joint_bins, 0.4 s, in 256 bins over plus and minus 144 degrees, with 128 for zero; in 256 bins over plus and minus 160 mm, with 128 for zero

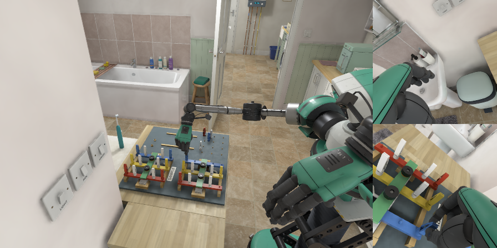R joints 75 40 -50 52 97 -82 -67, 621 -285 103, 2 3 -100, 33 94 4, 0, tips 15 36 124, 16 56 125, 7 45 62, -10 43 56, -22 42 51. L joints 118 58 -55 86 -100 111 -157, 471 347 483, 0 0 -100, -100 0 0, 96, tips 15 12 123, 21 -106 124, 4 -106 125, -13 -107 122, -28 -104 102. Torso joints 251. Base. Camera 707 603 831, -8 -84 -53, -100 9 1

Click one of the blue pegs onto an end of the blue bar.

127 128 128 127 128 129 127 0 128 128 128 128 128 128 128 128 128 128 128 128 128 128 128 128 128 128 128 128 128 128 255 128 128 128 128 128 128 128 128 128 128 128 128 128 128 128 128 128 128 128
